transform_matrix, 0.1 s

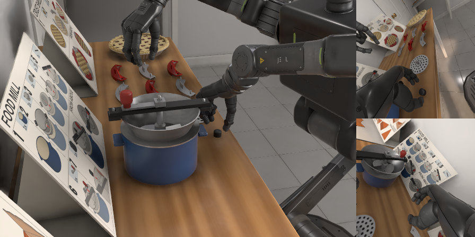R 499 -185 171, 0 1 -100, 94 34 0, 34, tips 15 22 124, 24 71 126, 6 71 125, -10 40 66, -21 40 59. L 381 -15 40, 0 0 -100, -26 96 0, 40, tips 15 -19 124, 23 -74 125, 6 -74 125, -9 -40 66, -21 -39 60. Base. Camera 886 750 556, -40 -78 -49, -89 46 0
right matrix: -0.340 0.940 0.000 0.499 0.940 0.340 0.006 -0.185 0.005 0.002 -1.000 0.171; gripper: 0.034; thumb: 0.015 0.022 0.124; index: 0.024 0.071 0.126; middle: 0.006 0.071 0.125; ring: -0.010 0.040 0.066; little: -0.021 0.040 0.059
left matrix: -0.965 -0.263 0.003 0.381 -0.263 0.965 0.000 -0.015 -0.003 -0.001 -1.000 0.040; gripper: 0.040; thumb: 0.015 -0.019 0.124; index: 0.023 -0.074 0.125; middle: 0.006 -0.074 0.125; ring: -0.009 -0.040 0.066; little: -0.021 -0.039 0.060
base: 0.000 0.000 0.000

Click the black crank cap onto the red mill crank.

right matrix: -0.340 0.940 0.000 0.498 0.940 0.340 0.006 -0.185 0.006 0.002 -1.000 0.172; gripper: 0.035; thumb: 0.015 0.021 0.124; middle: 0.006 0.072 0.125
left matrix: -0.965 -0.264 0.004 0.381 -0.264 0.965 0.001 -0.013 -0.004 0.000 -1.000 0.039; thumb: 0.015 -0.020 0.124; index: 0.023 -0.075 0.125; middle: 0.006 -0.075 0.125; ring: -0.010 -0.040 0.065
